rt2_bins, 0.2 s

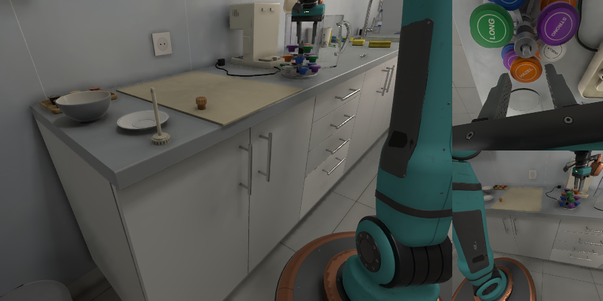R 531 -546 980, 4 -21 -98, 98 18 0, 45. Camera 109 511 1085, 55 -69 -47, -79 -61 -3

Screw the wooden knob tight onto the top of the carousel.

0 128 147 139 129 128 141 151
